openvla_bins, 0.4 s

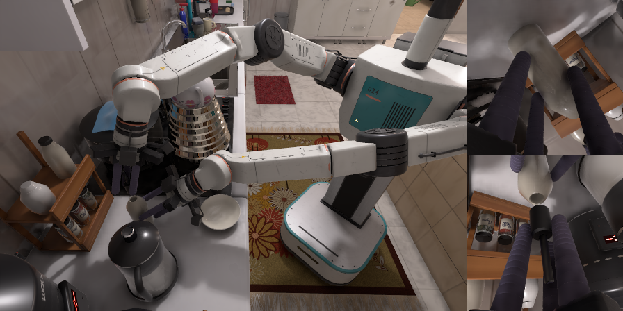R -267 79 598, -29 85 43, 93 35 -8, 27. L -239 154 686, -83 48 27, -11 32 -94, 51. Camera 647, 0 -72 -70

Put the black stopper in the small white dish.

128 128 128 128 128 128 28 128 127 128 128 128 128 202
